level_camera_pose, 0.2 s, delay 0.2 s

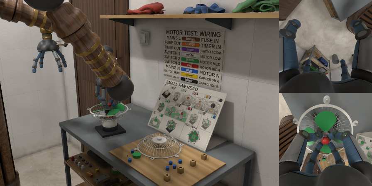R -177 468 1374, 1 100 0, 97 -1 -26, 35, tips 0 -27 178, 27 1 179, 0 28 179, -27 0 179. L -574 310 1640, 0 100 0, 77 0 -64, 195, tips 0 110 179, 110 0 179, 0 -110 179, -110 0 179. Base. Camera 634, 0 28 96, 100 1 0
R456617593501600500597499474035t500500500i500500500m500500500r500500500 L357578660500600500577500436195t500500500i500500500m500500500r500500500 B500500500

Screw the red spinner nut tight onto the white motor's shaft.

R456617593500600500581500558036t500499500
